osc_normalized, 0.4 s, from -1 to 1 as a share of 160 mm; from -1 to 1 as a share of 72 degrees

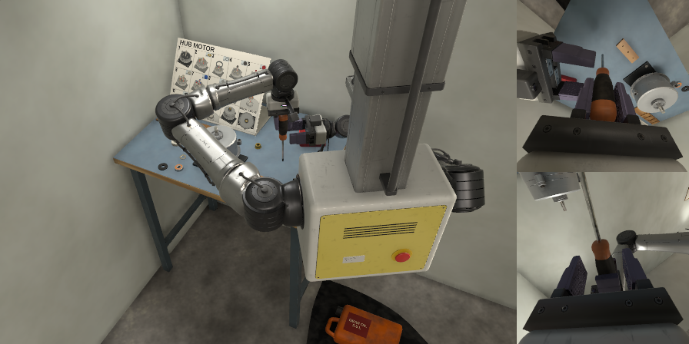R 451 116 1007, -2 100 0, -100 -2 0, 56. L 450 145 1048, 0 0 -100, -2 100 0, 29. Base. Camera -668 272 1922, 72 -3 -69, -8 -100 -4

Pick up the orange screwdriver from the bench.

[0.003, -0.292, -0.003, 0.000, 0.000, 0.000, -0.19, 0.000, 0.000, 0.000, 0.000, 0.000, 0.000, 0.48, 0.000, 0.000, 0.000]
